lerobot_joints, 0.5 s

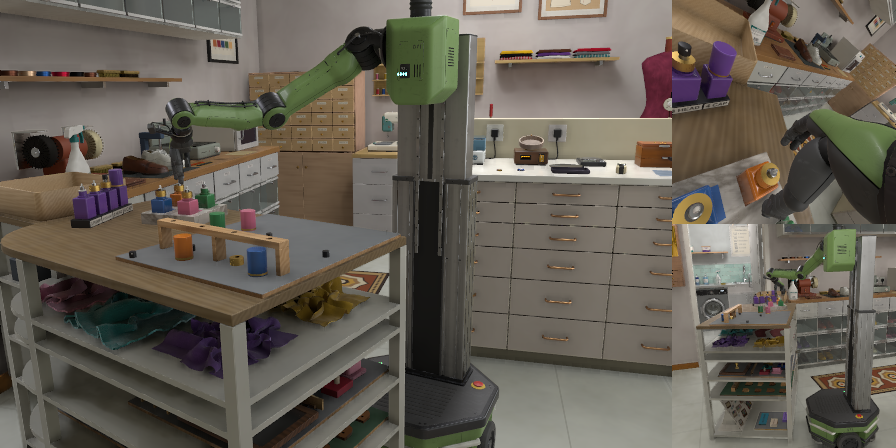R joints 35 45 53 -107 100, 413 -633 997, -2 2 -100, -69 -73 0, 77, tips 15 3 125, 24 93 126, 6 96 125, -10 40 66. Torso joints 825. Base. Camera 1714 593 1260, -86 -46 -24, -47 89 -2
{"j1.pos": 34.5, "j2.pos": 45.4, "j3.pos": 52.7, "j4.pos": -106.7, "j5.pos": 99.9, "grip.pos": 80, "thumb_x.pos": 14.7, "thumb_y.pos": 2.6, "thumb_z.pos": 124.5, "index_x.pos": 23.6, "index_y.pos": 93.0, "index_z.pos": 125.7, "middle_x.pos": 6.0, "middle_y.pos": 95.7, "middle_z.pos": 125.3, "ring_x.pos": -9.9, "ring_y.pos": 39.9, "ring_z.pos": 65.7, "t1.pos": 824.6, "forward.pos": 0.0, "left.pos": 0.0, "turn_left.pos": 0.0}

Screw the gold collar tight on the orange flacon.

{"j1.pos": 32.9, "j2.pos": 45.1, "j3.pos": 53.8, "j4.pos": -104.0, "j5.pos": 95.4, "grip.pos": 43, "thumb_x.pos": 14.7, "thumb_y.pos": 18.0, "thumb_z.pos": 124.6, "index_x.pos": 23.7, "index_y.pos": 77.2, "index_z.pos": 125.7, "middle_x.pos": 6.0, "middle_y.pos": 77.6, "middle_z.pos": 125.4, "ring_x.pos": -9.9, "ring_y.pos": 40.6, "ring_z.pos": 65.4, "t1.pos": 824.6, "forward.pos": 0.0, "left.pos": 0.0, "turn_left.pos": 0.0}
